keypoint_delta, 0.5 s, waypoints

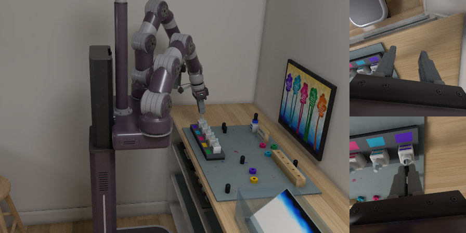R 170 772 1882, 22 97 5, -23 0 97, 9. L 39 694 2038, 0 100 0, 28 0 96, 46. Base. Camera 898, 2 40 92, 100 -4 0

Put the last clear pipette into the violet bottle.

R500526500499500506501500497 L500500500 B500500500
